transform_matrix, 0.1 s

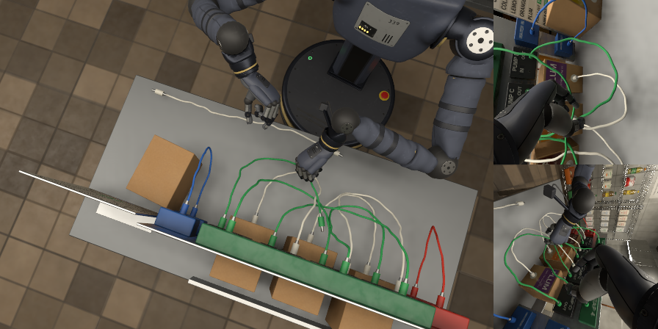R 513 -158 350, 71 13 -69, -19 98 0, 14, tips 16 26 124, 15 67 125, 7 43 74, -10 40 66, -22 39 59. L 529 34 147, 33 38 -86, -75 66 0, 10, tips 15 -30 124, 16 -64 125, 7 -44 73, -10 -40 65, -21 -39 59. Base. Camera 759 -31 1345, -13 -10 -99, -49 87 -2
right matrix: -0.680 -0.186 0.709 0.513 -0.128 0.983 0.135 -0.158 -0.722 0.000 -0.692 0.350; gripper: 0.014; thumb: 0.016 0.026 0.124; index: 0.015 0.067 0.125; middle: 0.007 0.043 0.074; ring: -0.010 0.040 0.066; little: -0.022 0.039 0.059
left matrix: -0.569 -0.753 0.329 0.529 -0.650 0.658 0.380 0.034 -0.503 0.002 -0.864 0.147; gripper: 0.010; thumb: 0.015 -0.030 0.124; index: 0.016 -0.064 0.125; middle: 0.007 -0.044 0.073; ring: -0.010 -0.040 0.065; little: -0.021 -0.039 0.059
base: 0.000 0.000 0.000

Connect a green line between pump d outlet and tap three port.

right matrix: -0.680 -0.186 0.709 0.513 -0.129 0.983 0.134 -0.157 -0.722 0.000 -0.692 0.350; index: 0.016 0.068 0.125; middle: 0.007 0.044 0.074; little: -0.021 0.040 0.059
left matrix: -0.569 -0.753 0.330 0.536 -0.651 0.658 0.379 0.043 -0.503 0.000 -0.864 0.128; gripper: 0.004; thumb: 0.016 -0.033 0.123; index: 0.016 -0.063 0.125
